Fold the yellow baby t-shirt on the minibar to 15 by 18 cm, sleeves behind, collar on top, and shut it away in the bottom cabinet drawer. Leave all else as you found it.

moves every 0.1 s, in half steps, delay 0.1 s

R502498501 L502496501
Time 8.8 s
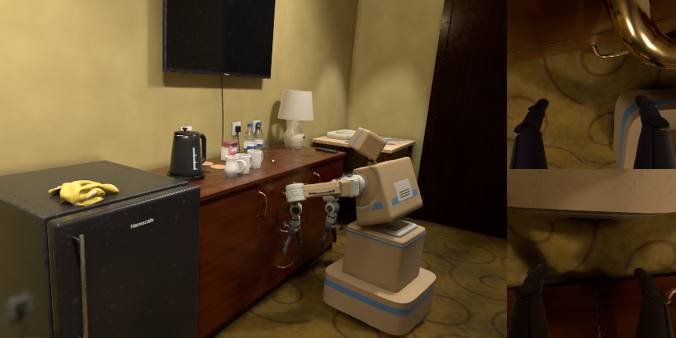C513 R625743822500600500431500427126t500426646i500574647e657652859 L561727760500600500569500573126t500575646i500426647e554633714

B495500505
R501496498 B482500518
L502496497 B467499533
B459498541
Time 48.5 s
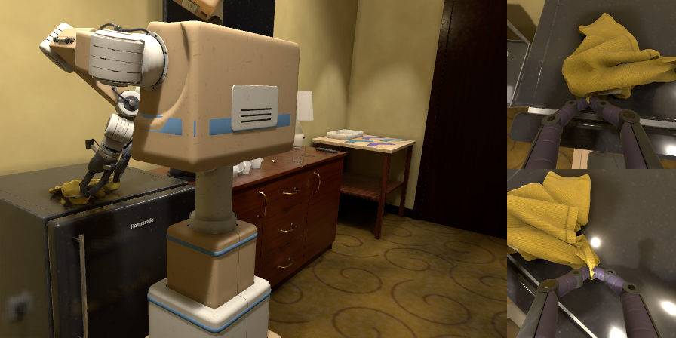C513 R385586568461592498493500600000t500492644i500507644e445488599 L378587528454586524547500588000t500503645i500490647e378487500

R516456518500514503500 L492460501497510498500
R518456516500514503500 L495460503498510499500
R518458516502514504500 L493458505500510500500
R518458516502514504500 L492458504500510500500
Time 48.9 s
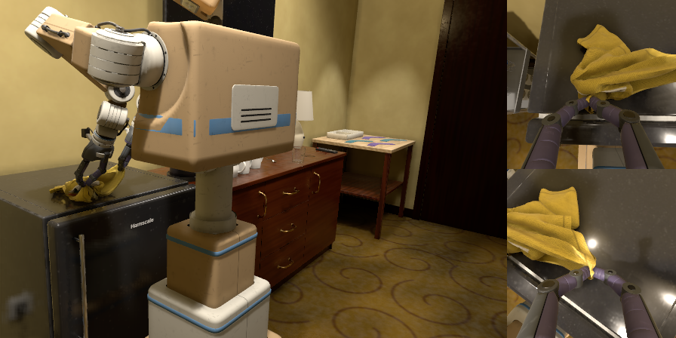C513 R388577572458591502504500600000t500492644i500507644e449482603 L376580529458587527554500584000t500504645i500490647e374479494

R518456516500514503500 L492458504500510500500
R518456519500514503500 L491456505500510500500
R519458518502514504500 L489454507500510500500
R519458518502514504500 L489454507500510500500e492466468
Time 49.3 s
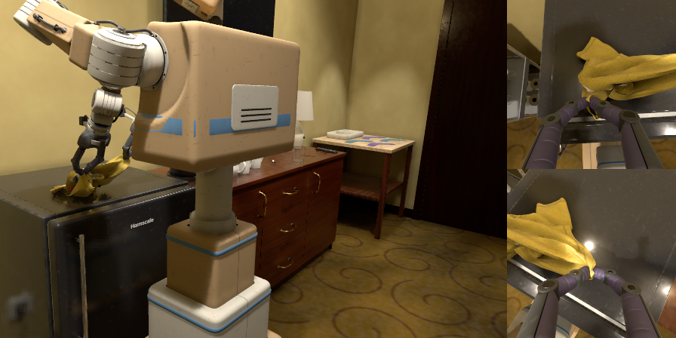C513 R391568576456590507515500599000t500492644i500507644e452476605 L374571530460587530560500580000t500504645i500490647e371472488

R518458516500514503500 L491454508500510500500e492464465
R518458519500514503500 L490452510500510500500
R518458519502514504500 L490452510501508498500
R519458518502514504500 L487450510500508500500
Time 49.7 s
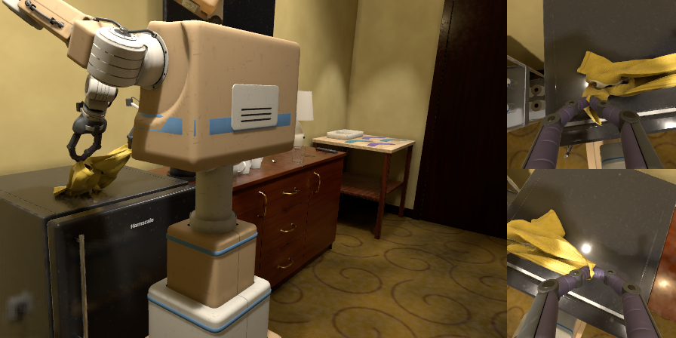C513 R395559580454588512525500597000t500492644i500507644e456469607 L371561532463587533566500575000t500504645i500490647e370464481

R519460518500514503500 L487450510500510500500
R517466514502510501500 L490458510500508500500
R513476510502508501500 L495470506500506500500
R508486506 L498482503
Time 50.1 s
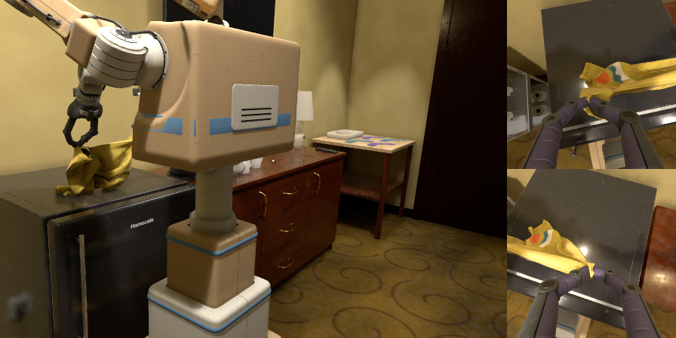C513 R398551584454587517534500594000t500492644i500507644e460464608 L368552535465587535571500571000t500504645i500490647e369459474

hold
hold
hold
hold
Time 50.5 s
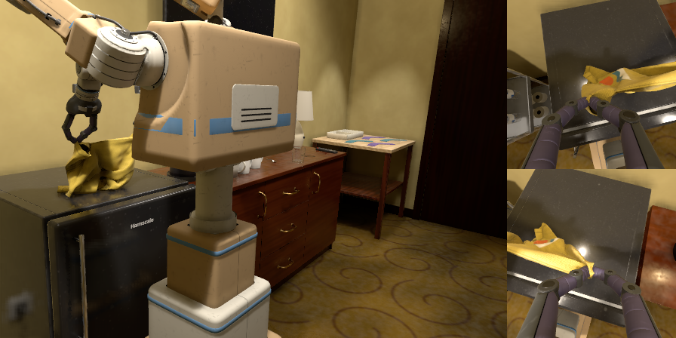C513 R399550585454587518535500594000t500492644i500507644e461463608 L368550536465587536572500570000t500504645i500490647e369458473

hold
hold
hold
hold
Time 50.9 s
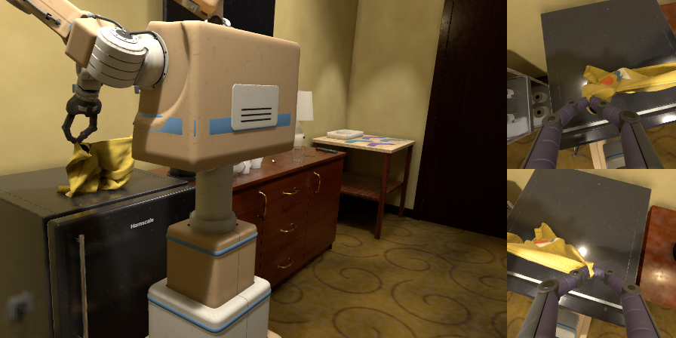C513 R399550585454587518535500594000t500492644i500507644e461463608 L368550535465587536572500570000t500504645i500490647e369458473

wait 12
Lt500487493
hold
hold
R502486497 L502486497
R505474497500502497500 L504472498498500499500
R508462493498504496500 L505456497495498496500
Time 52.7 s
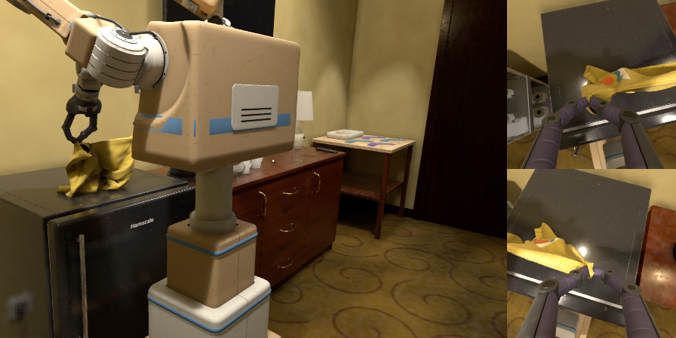C513 R399549585454587518535500594000t500492644i500507644e461462608 L368549535465587536572500570000t500504645i500490647e369458473

R511454493497504495500 L508446496495498496500
R512450492498502493500e516466490 L511444493495498496500
R515452491498502493500 L513446493495498493500
R516454487498504493500 L515448491495498493500
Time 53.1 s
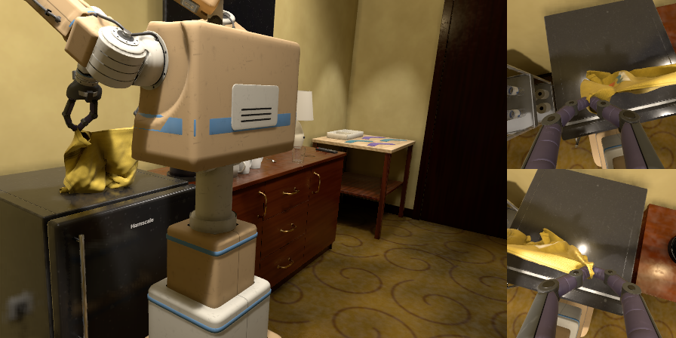C513 R401541584457589517537500593000t500492644i500507644e464456606 L369539535467589533571500570000t500504645i500490647e372452469

R517456488498504493500 L516448490494498495500e522470485
R518458487498504493500 L517452488495498496500e523470487
R521460486498504493500 L519454489495498496500
R521464483497504495500 L519458489494498495500
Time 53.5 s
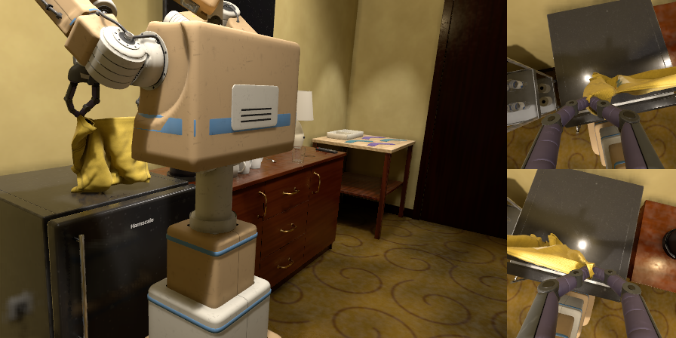C513 R404532582462591517540500592000t500492644i500507644e468450604 L372529533471591529570500571000t500504645i500490647e376445465

R521466483498504493500 L520458488494498495500
R522468485498502493500 L521462486494498495500
R524470483498502493500e516476482 L521464486495498496500
R526472483496504492500e520470478 L524466486495498496500
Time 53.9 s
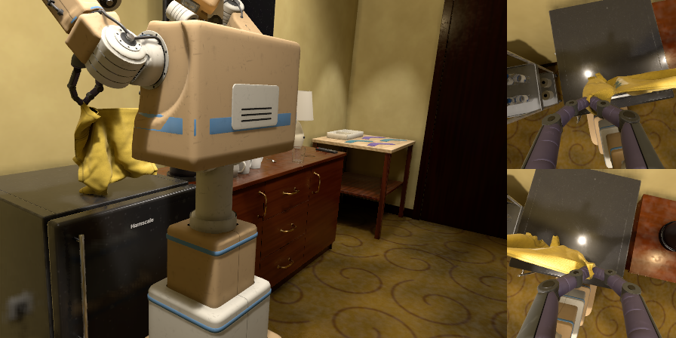C513 R408525578466593516542500591000t500492644i500507644e470446602 L376521530474593525569500572000t500504645i500490647e380441462

R525474481496504492500e516476482 L525470484495498493500
R528476481496504492500e512484489 L526472483493498492500
R530478478496506492500e509488492 L528474481493498492500
R534478476495506491500e509488492 L532472479492498494500
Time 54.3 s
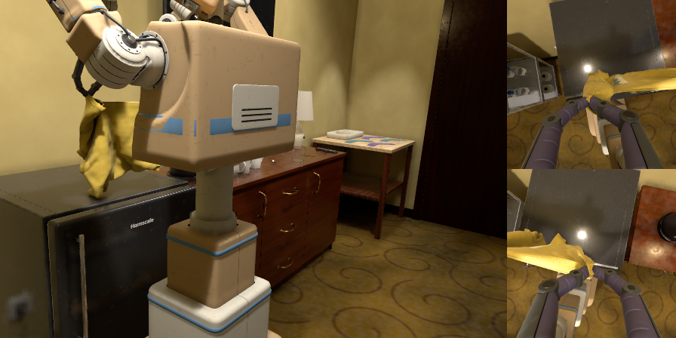C513 R414520574472595514544500590000t500492644i500507644e474440598 L381514527477595522568500573000t500504645i500490647e383438460

R536480475495504491500e511488493 L534474476492496494500
R540482473496504492500 L540476476493496492500
R541484471496504492500 L541480474493498492500
R542484470495506491500 L541480471493498492500
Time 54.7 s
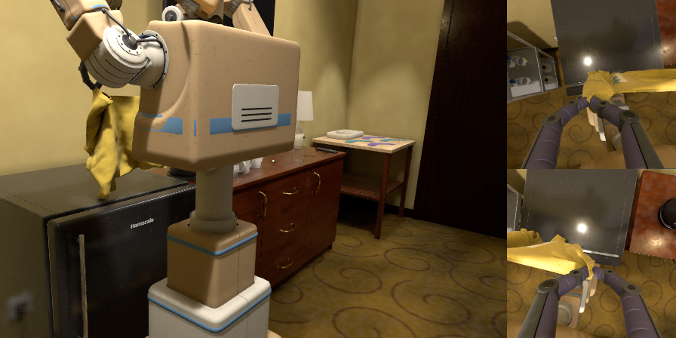C513 R421516569478597512547500588000t500492644i500507644e477437596 L388509522481597517566500575000t500504645i500490647e386435458

R542486470495504491500 L541482471493498492500t500484491i500526486
R537490473496504492500 L536486477494498495500t500481490i500530483
R528494481 L526492483495498496500t500479487i500534479
R515496491 L516496490t500480488i500532481
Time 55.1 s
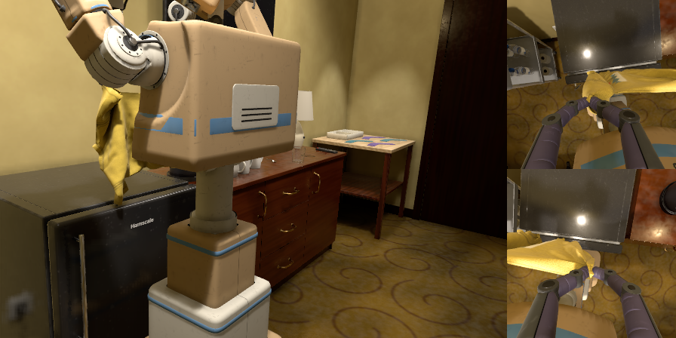C513 R430513563484598510550500586000t500492644i500507644e479435595 L396506517486598512565500576000t500504645i500490647e388433456

R505496497498500499500 Lt500485493i500524488
Lt500487493i500522489
hold
hold
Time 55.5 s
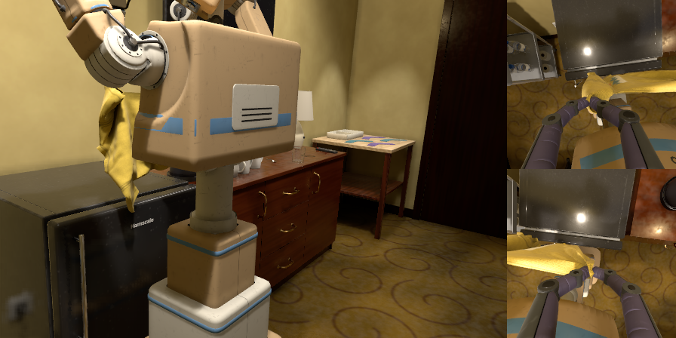C513 R431513562485598509551500586000t500492644i500507644e480435595 L398506515487598511565500576000t500504646i500490647e388433455

hold
hold
hold
L503498500
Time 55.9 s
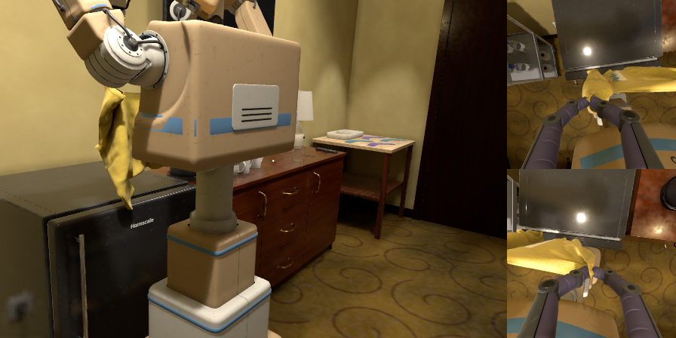C513 R431513562485598509551500586000t500492644i500507644e480435595 L398506515487598511565500576000t500504646i500490647e388433455

hold
hold
hold
hold
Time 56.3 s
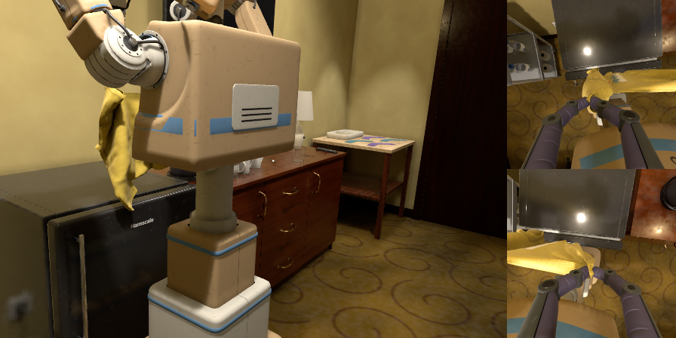C513 R431513562485598509551500586000t500492644i500507644e480435595 L398506516487598511565500576000t500504646i500490647e388433456

hold
hold
hold
hold
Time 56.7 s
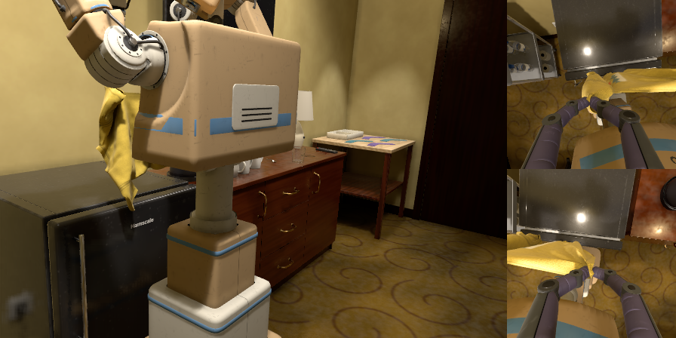C513 R431513562485598509551500586000t500492644i500507644e480435595 L398506516487598511565500576000t500504646i500490647e388433456

hold
hold
hold
hold
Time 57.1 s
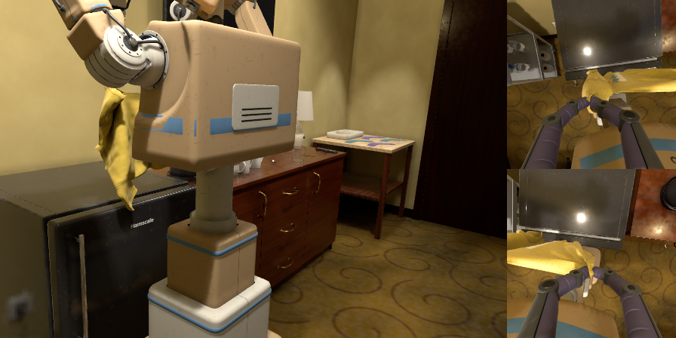C513 R431513562485598509551500586000t500492644i500507644e480435595 L398506516487598511565500576000t500504646i500490647e388433456

hold
hold
hold
hold
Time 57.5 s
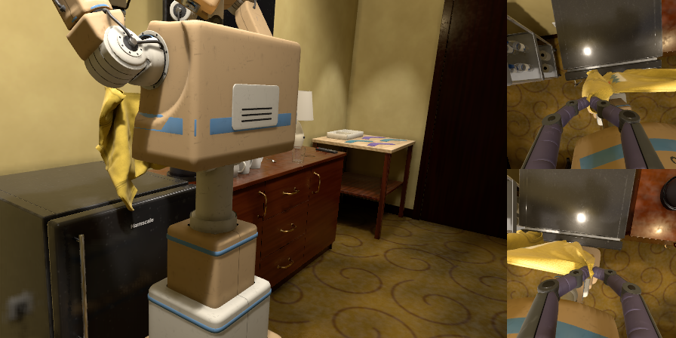C513 R431513562485598509551500586000t500492644i500507644e480435595 L398506516487598511565500576000t500504646i500490647e388433456

hold
hold
R502500497
R503504490498500499500 L503506490498500499500
R505510478498498496500 L502516481497500495500
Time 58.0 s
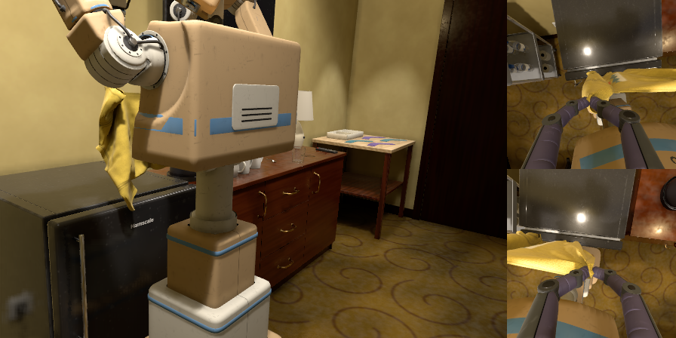C513 R431513562485598509551500586000t500492644i500507644e480435595 L398506516487598511565500576000t500504646i500490647e388433456

R505520468496496492500 L501528470492500491500
R505526461495496491500 L500536462489500488500
R505530461495496491500 L501540460490500487500
R504532463495494491500 L501540463490500487500
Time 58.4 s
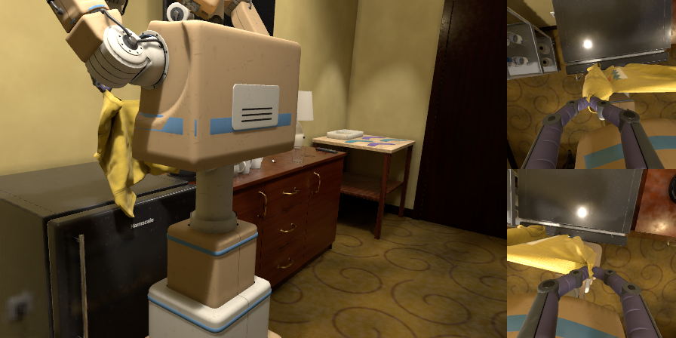C513 R432517556490599506549500587000t500492644i500507644e475437593 L398512510493600506565500576000t500504646i500491647e384436454

R503532467495494491500 L502542468489500488500e475522496
R503534474495494491500 L500542474489500488500
R502536481493494492500 L499542482490500490500
R498536486495496493500 L498544486492500491500
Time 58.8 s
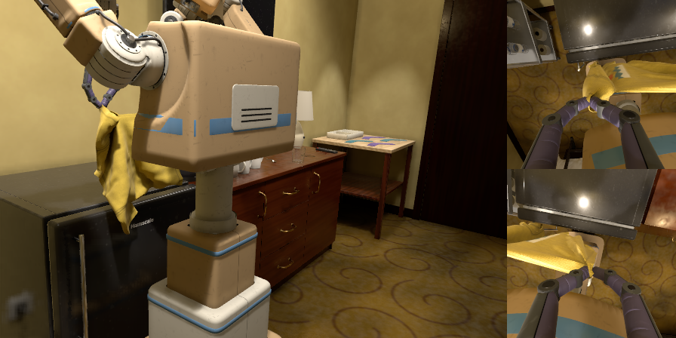C513 R432525549497600503545499589000t500492644i500507644e467441590 L398521503502600498565500576000t500504646i500491647e377441452

R497540490 L497548490
R498544493500498500500 L496550492
R499546494 L498552493t500485492i500524487
R499548494500498503500 L499554494t500486493i500523489
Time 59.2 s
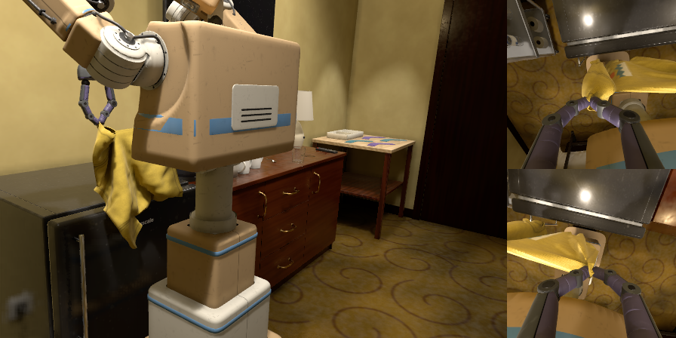C513 R431534546500600501543499590000t500492644i500507644e460446590 L397532501506600495565500576000t500505646i500491647e372447455

R498550496e475524496 L498556496502500501500t500485492i500524487
R497552498 L498556496t500482490i500528484
R497552498500498503500 L498554496t500479488i500532481
R500552497 L497554498502500501500t500477486i500535478
